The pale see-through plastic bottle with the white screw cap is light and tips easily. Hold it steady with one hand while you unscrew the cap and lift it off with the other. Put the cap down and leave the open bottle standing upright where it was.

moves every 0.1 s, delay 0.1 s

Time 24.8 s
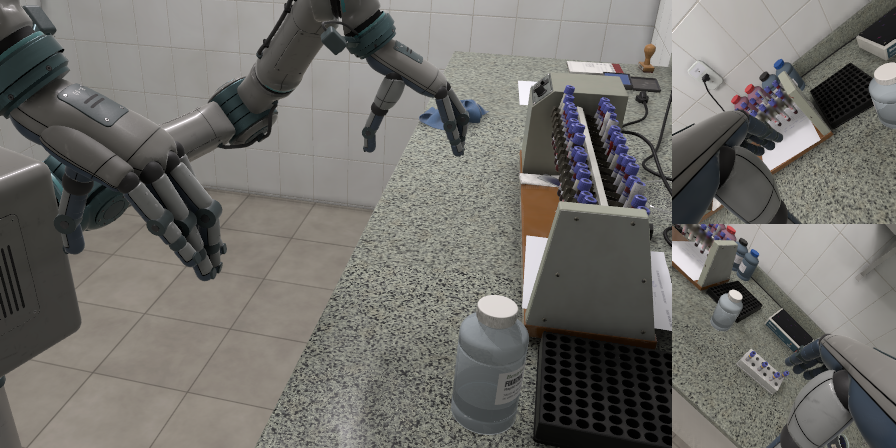C529 R462573369500600500599500486093t515490622i521603619m504605623r487605619l472601598e372557324 L524590461500600500401500515093t515510622i521397619m504395623r487394619l472398598e462599519

hold
R502501501501501499500 L503501496500502500500
R505503503502503498500 L507502490500504500500
R510507506505505496500 L514505480500508500500
R515511510508508494500 L522507468500514500500t500499500i500501500m500501500r500501500l500501500
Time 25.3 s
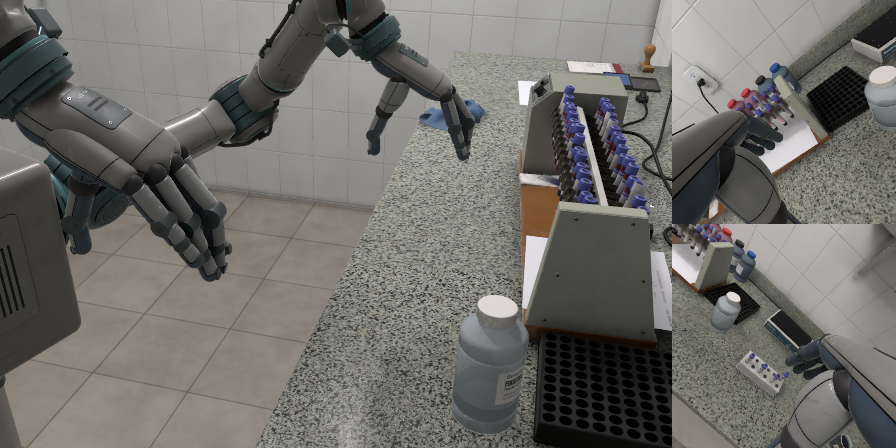C529 R464574371503600504598498482093t515490622i521603619m504605623r487605619l472601598e373558323 L527591456500600500402500521093t515510622i521397619m504395623r487394619l472398598e464597518

R519513512509511492500 L526509461500517500500t500488500i500511503m500512500r500512500l500508504
R521514513510512491500 L527509460500517499500r500512500
R521515514511512491500 L523508467500514499500t500489500m500511500r500511500
R520514514510511491500 L516505477499510499500t500488500i500510502m500512500r500510500l500505502
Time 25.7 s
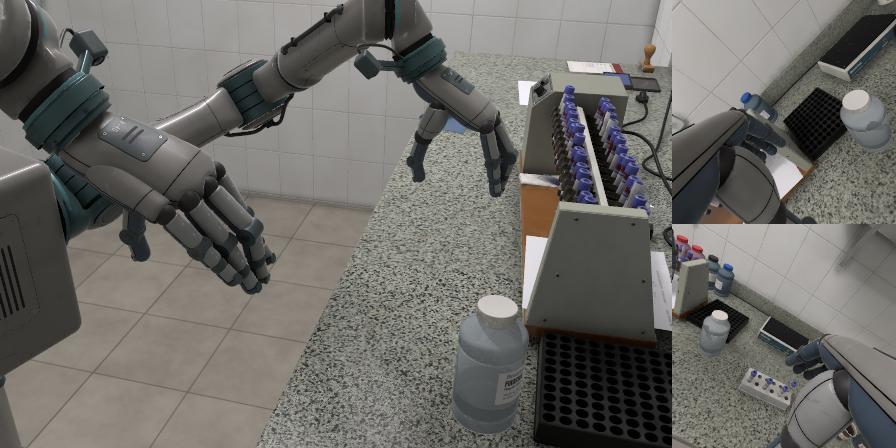C529 R474580377517597517593490465093t515490622i521603619m504605623r487605619l472602598e378561322 L538595440499600501410499544076t515498622i521407622m504407623r488407620l472406602e469588511

R520514515510512490500 L509503487499511499500t500493500i500507501m500499500r500509500l501508503
R520515515511512491500 L503501496499514499500t500491500i500512501m500501500r500507500l501508503
R521515515511512491500 L500500500499523500500t500501500i500504500m500505500l500499500
R521515515510512491500 L500501501500534500500t500501500i500502500m500505500l500502501
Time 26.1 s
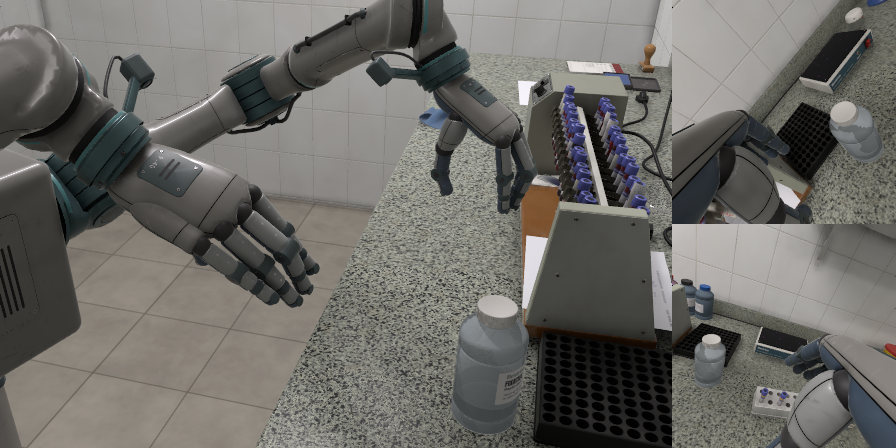C529 R483586383534590527583485447093t515490622i521603619m504605623r487605619l472602598e384563323 L540595436500600500424500564059t515489622i521418623m504412623r488416620l473413605e470587509

R521515515510512491500 L500501501500540500500t500500499m500505500l500503501
R521515515511512490500 L500500500500544500500t500497500m500503500
R520515514511512490500 L500500500500545500500t501489499i500505500m500504499e514493479
R520516514511512491500 L500500499500546500500t501477496i499512499m500507498
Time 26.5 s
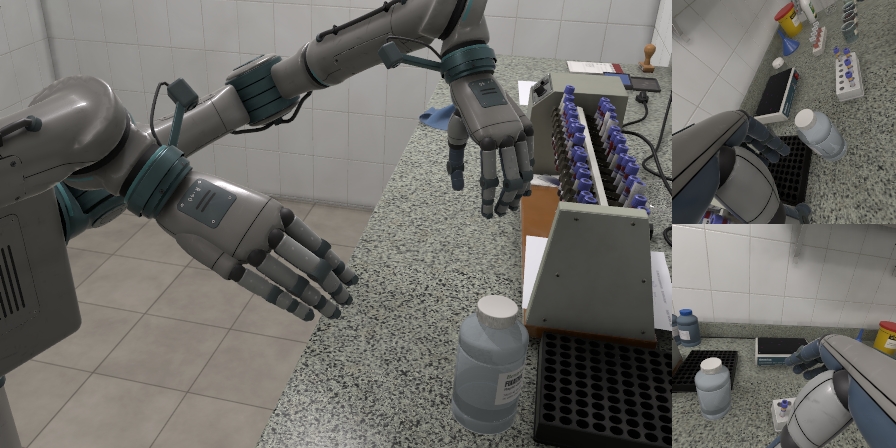C529 R493593390551580532570484430093t515490622i521603619m504605623r487605619l472602598e392565327 L540595437500600500478500597054t515487622i521418623m504417623r488416620l473416606e474585503

R521516514510512491500e524508512 L500501499500545500500t500496500i499500500m500502500
R521516513510512491500 L500500500500542500500t499508501i500495500m500498501
R520516512511512491500 L500500500501535500500
R519516510511512491500 L500500500501526500500
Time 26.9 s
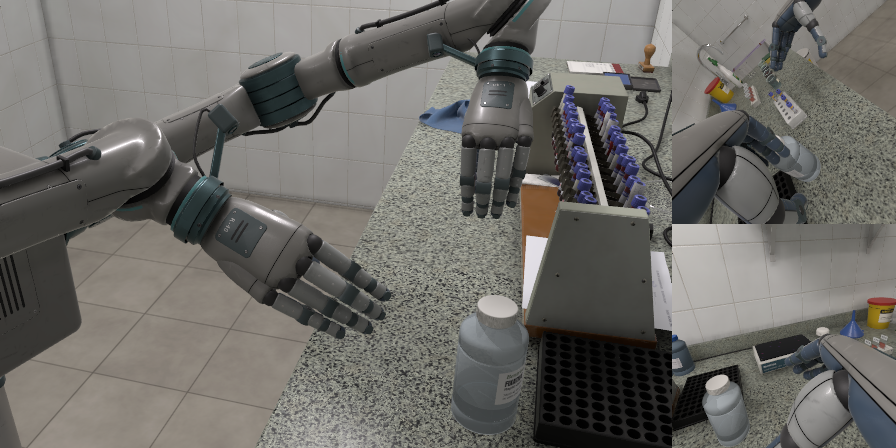C529 R503599396567567533554488416093t515490622i521603619m504605623r487605619l472602598e403568333 L540595437500600499539501592051t515485622i521419623m504418623r488416620l473416606e481580488

R521519510510511491500 L500500500501515500500t500503500
R526523512509511491500
R530528511509511492500
R532531508509510492500 L500501501501500501500
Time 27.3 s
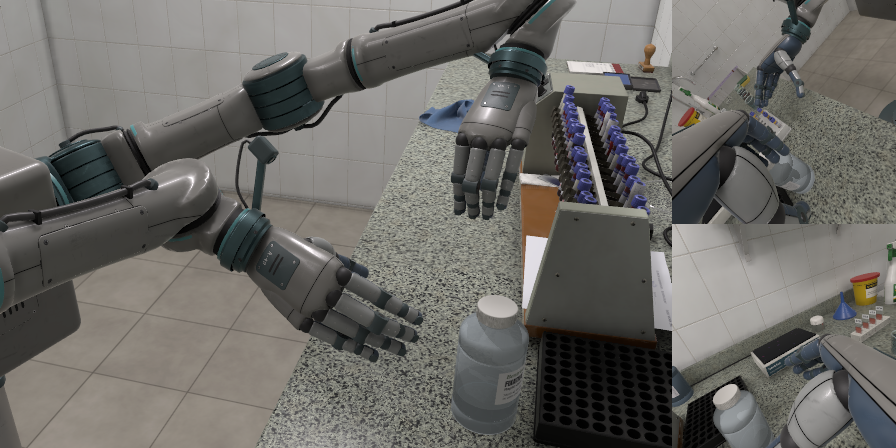C529 R515609400580553529538495407093t515490622i521603619m504605623r487605619l472602598e414574343 L540595437500600499551500586054t515487622i521418623m504418623r488416620l473416606e482579482

R528527504507508493500
R519519501505506495500
R509510500503504498500
hold
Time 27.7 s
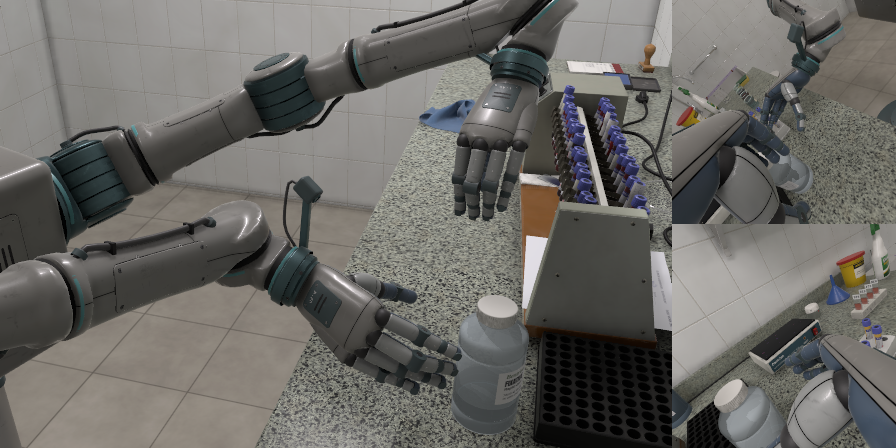C529 R524617401586544525528500404093t515490622i521603619m504605623r487605619l472602598e421581350 L540595437500600500551500586054t515487622i521418623m504418623r488416620l473416606e482579481

R500501500500500500500
hold
hold
hold
R504502501 L500501494
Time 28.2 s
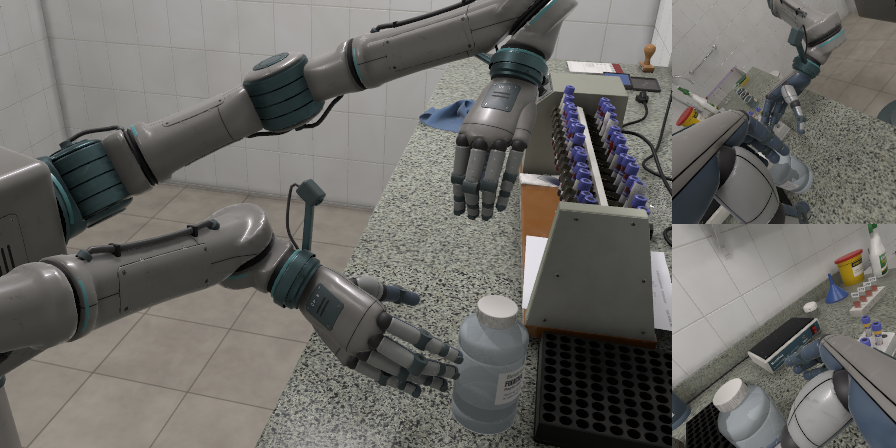C529 R524617401586544525528500404093t515490622i521603619m504605623r487605619l472602598e421581350 L540595437500600500551500586054t515487622i521418623m504418623r488416620l473416606e482579482

R508504502 L501502487
R515508504 L502504476
R520511506 L502505467
R522513506 L502506463500500499500
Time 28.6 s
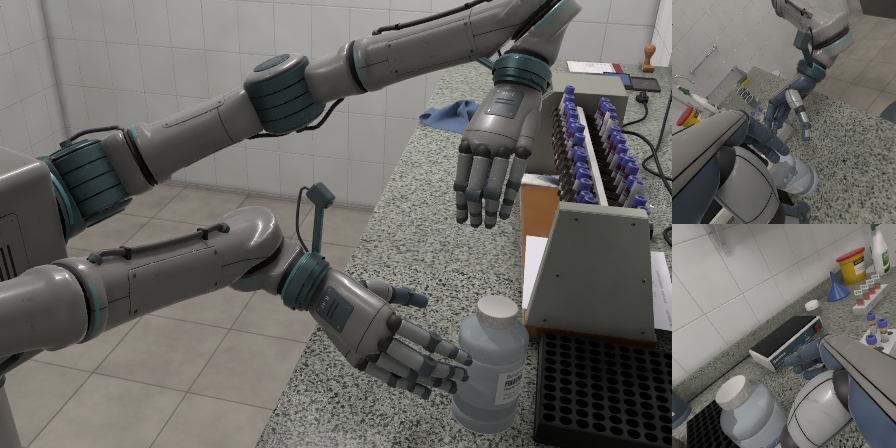C529 R529620402586544525528500404093t515490622i521603619m504605623r487605619l472602598e424585354 L540597429499600500551500586054t515487622i521418623m504418623r488416620l473416606e483578476

R522513507 L501507462
R522512507 L501506462
R521511506t500505500i500496501m500495500r500495500l500497502 L502505464
R516509504 L502504473
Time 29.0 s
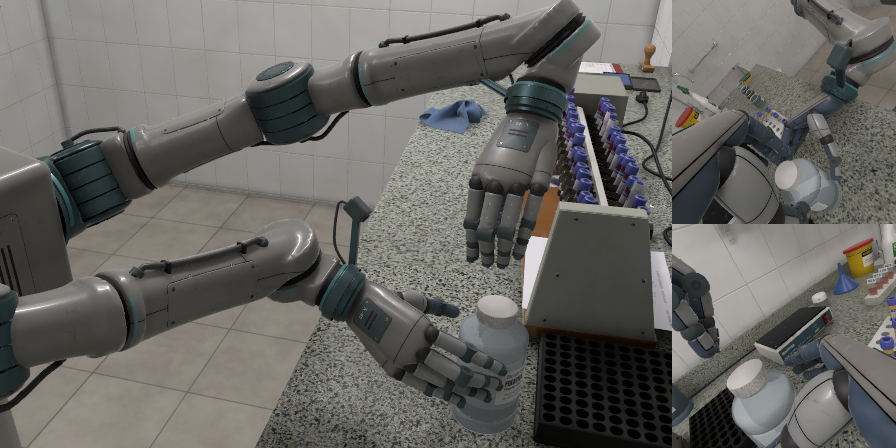C529 R540626406586544526528500404093t515491622i521602619m504604623r488604620l472601599e428592362 L541600411500600500551500586054t515487622i521418623m504418623r488416620l473416606e484578465

R510507503t500505500i500497501m500495500r500496500l500497502 L501503484
R505503502t500503500m500497500r500497500l500498501 L500501493
hold
Rt500501500i500501500m500499500
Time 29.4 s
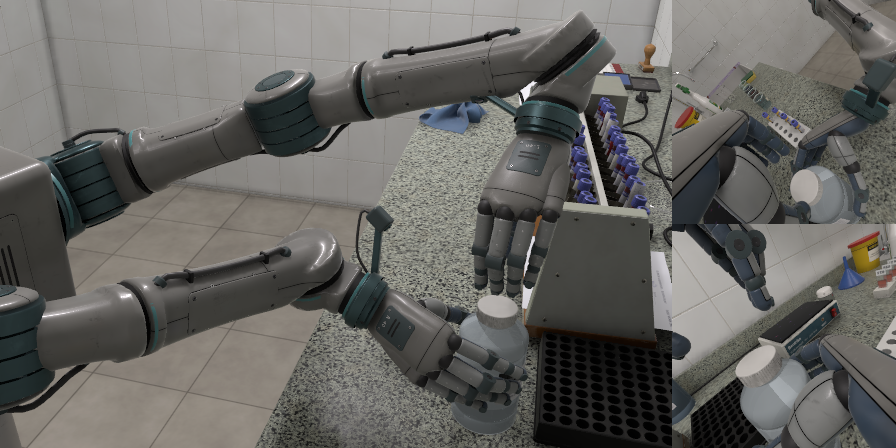C529 R543628406586544525528500404088t515496622i521600620m504599623r488599620l472597601e429595365 L541600406500600500551500586054t515487622i521418623m504418623r488416620l473416606e485579461

R500500500t500507500i500498500m500498500r500496500l500497502
Rt500504500i500496501m500495500l500499501
Rt500511500i500491502m500488500r500489500l501492503
Rt500511500i500492502m500488500r500489500l501491504
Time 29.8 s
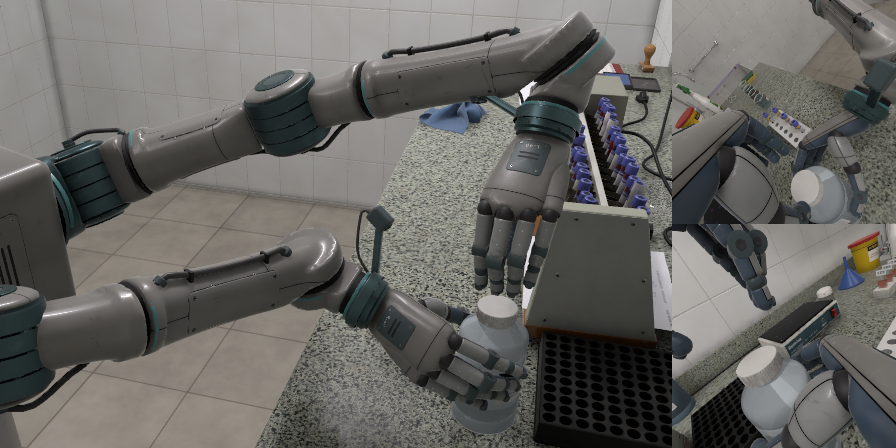C529 R543628407586544526528500404076t515503622i521595621m504593623r488593620l472594602e429595365 L541600406500600500551500586054t515487622i521418623m504418623r488416620l473416606e485579461

Rt500510500i500490502m500488500r500490500
Rt500505500i500491501m500499500r500501500l500494502
Rt501519499i500485501m500497500r500499500
Rt502535494i499480500m500494499r500498500
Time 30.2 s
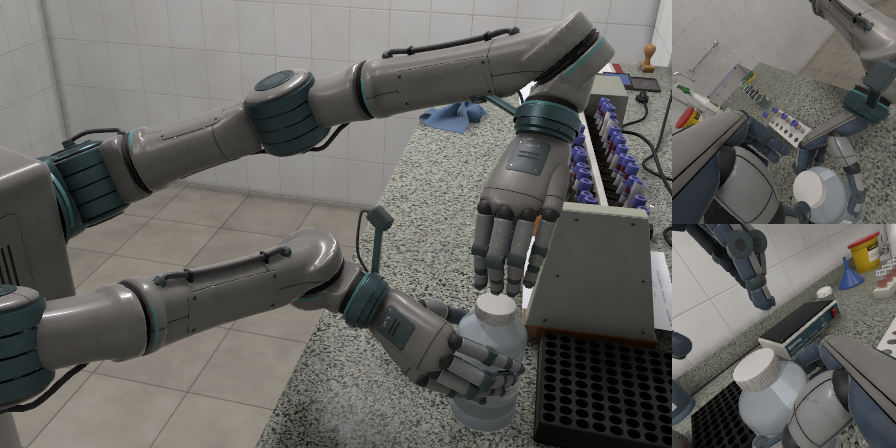C529 R543628407586544526528500404068t515505622i521588623m504588623r488587620l472585606e429595365 L541600406500600500551500586054t515487622i521418623m504418623r488416620l473416606e485579461

Rt502539492i499479500m500491499r500496500
Rt502540491i499476499m500488499r500496500l500499500
Rl500497501
Rt502540490
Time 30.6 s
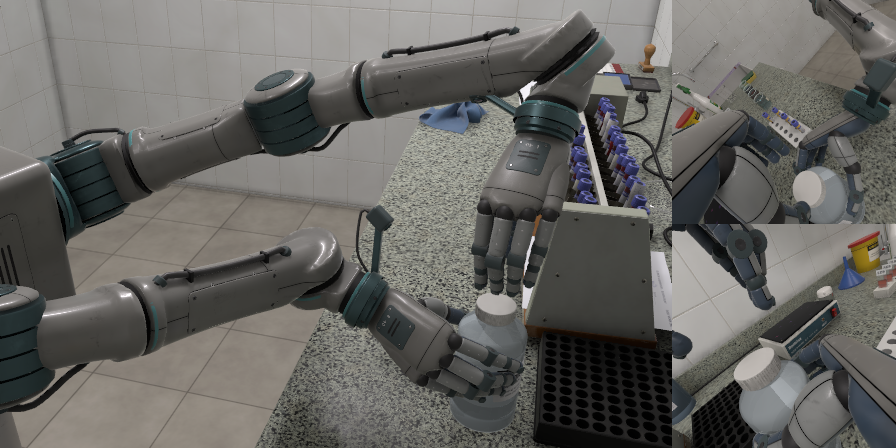C529 R543628407586544526529500404066t516506623i521587623m504587623r487586620l472582606e429595365 L541600406500600500551500586054t515487622i521418623m504418623r488416620l473416606e485579461

Rt502539491r500496500
L500501500
L500506500e502506505
L500512501
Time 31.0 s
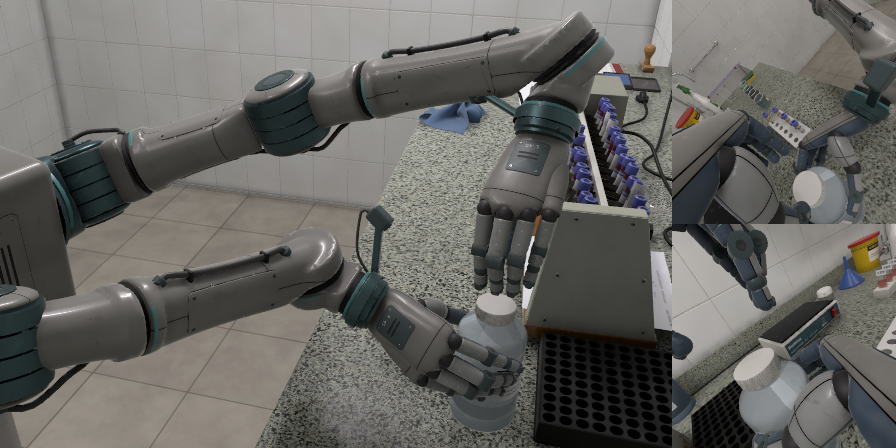C529 R542628407586544526529500404066t516506623i521587623m504587623r487586620l472581607e429595365 L541601406500600500551500586054t515487622i521418623m504418623r488416620l473416606e485580462

L500520502
L500524503t500496500i500503500m500504500r500504500l500504501
Rt501539490 L500521502
L500516501
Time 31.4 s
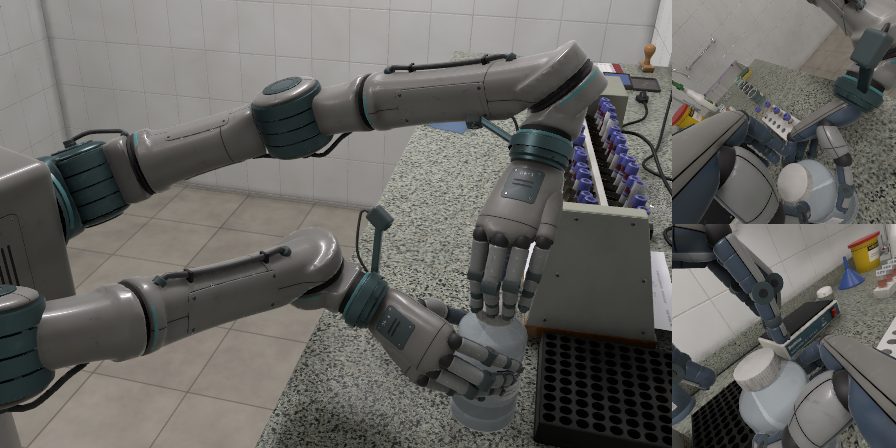C529 R543628407586544526529500404066t516506623i521587623m504587623r487586620l472581607e429595365 L541610407500600500551500586049t515485622i521420623m504421623r488419620l473419607e486583468

L500508500t500498500i500499500
Lt501490498i500503500m500503499
Lt500500499i500499500m500501500
Lt500494499i500505500m500504499r500506500l500505501
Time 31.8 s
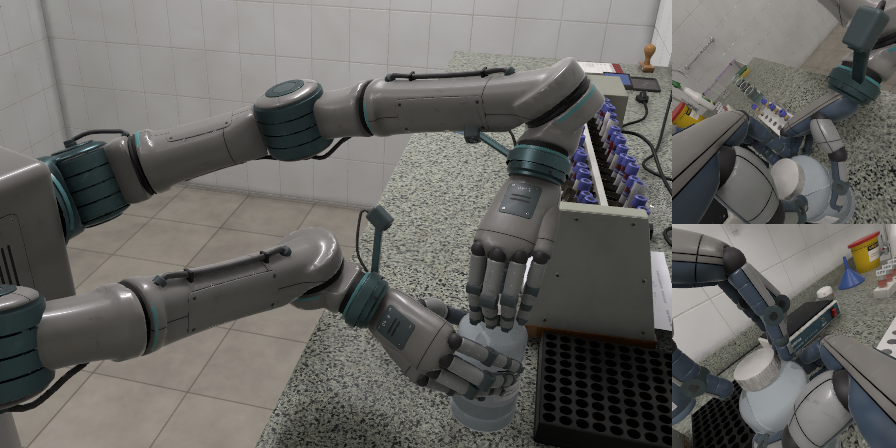C529 R543628407586544526529500404066t516507623i520588623m504587623r487586620l472581607e429595365 L541612407500600500551500586041t516479621i521422623m504422623r488420620l473420607e486584469

Rt500539490i500476499 Lt501485497i500510499m500507499
Lt503472491i500517498m500511498
Lt503472489i500515497m500511497
Li499517496m501516496r500505500l500504500
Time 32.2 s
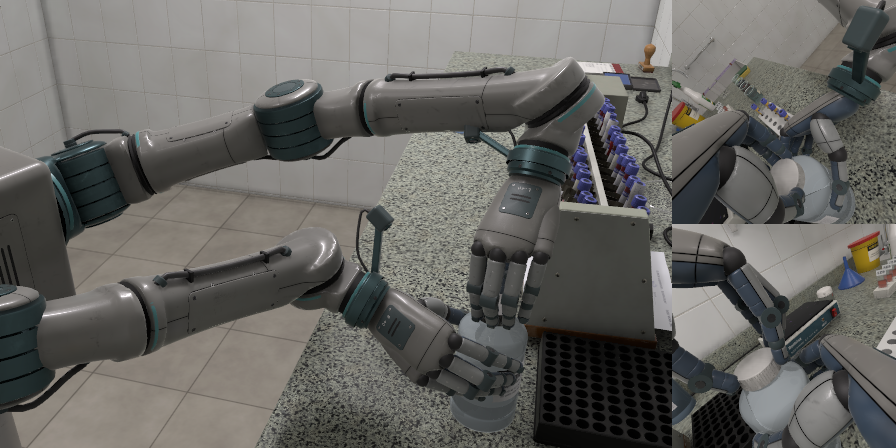C529 R543628407586544526528500404066t516507623i521588623m504587623r487586620l472581607e429595365 L541613407500600500551500586033t516473620i522427623m504423623r488426620l473425608e486584469

Lt501481494i499514498m501515497r500507500l500506500
Li499513498
Li499512498
Lt500479493r500501499
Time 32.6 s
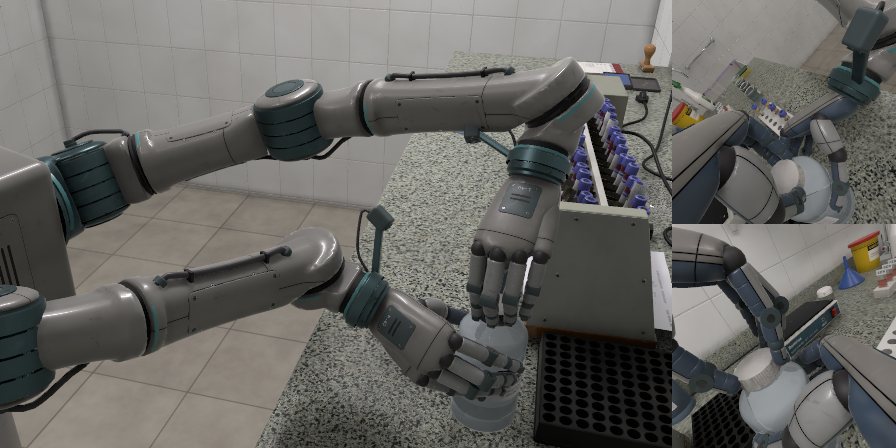C529 R543628407586544526529500404066t516507623i521588623m504587623r487586620l472581607e429595365 L541612407500600500551500586033t517474621i521428623m504425624r487432620l473430608e486584469

L500500500500499500500
Rt499539490r501495500 L501500500500492500500
L501500500500483500500t499480493i500511498m501513497r500503499
L501500500500471500500t500478492m500513496
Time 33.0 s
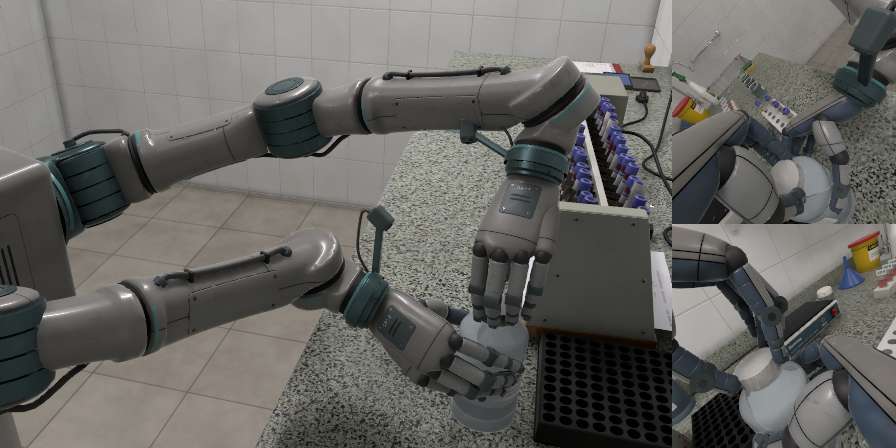C529 R543628406586544526529500404066t516507623i521588623m504587623r488586620l472581607e429595365 L541612407500600500540500592033t515475621i521429623m505425624r487431619l473431608e485584474

L501500500500460500500t502474490i499513497m500515495
L501500500499454500500t505471488m499516495e486501543
L502500500499451499500t508469487m499517495r501505499
L503501500499450499500t509468486i499509498m499519495r501507498l500502500
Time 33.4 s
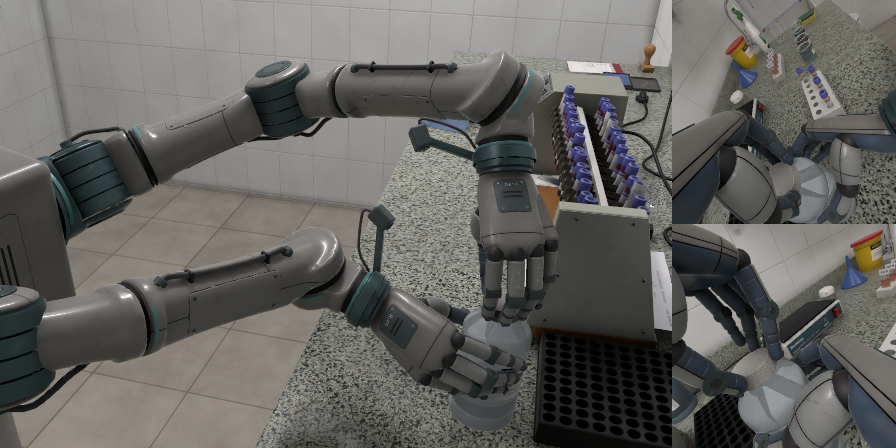C529 R543627407586544527530500405066t515507623i522587623m504587623r488587620l472581607e429595365 L540612406500600500468499595018t518466618i521439621m505426623r487427620l473431608e480583491

L504501500499450499500t504474489m500520494r501510498l500503500
R498502496501502500500 L504501501500449499500t499485494i500507499m500515497r501506499l500504500e492488506
Ri498480499m500490498r499496500l500499500 L504501502500449499500t497501503i500505500l500505500
L505501503500450499500t496522510i500492503m499496502r500501500l500497500
